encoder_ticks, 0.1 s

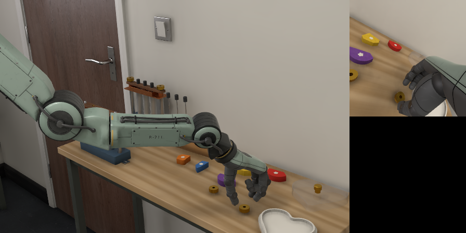R joints 28 32 52 13 -49 -23, 719 -283 48, 0 0 -100, 98 -20 0, 40, tips 19 26 149, 31 85 150, 8 86 150, -13 48 80. Torso joints 759. Base. Camera -97 -1155 749, 53 77 -36, 81 -58 -5
2370,2417,2635,2201,1491,1792,40,19,26,149,31,85,150,8,86,150,-13,48,80,759,0,0,2048

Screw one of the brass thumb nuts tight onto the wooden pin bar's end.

2370,2427,2578,2210,1537,1778,40,19,26,149,31,85,150,8,86,150,-13,48,80,759,0,0,2048
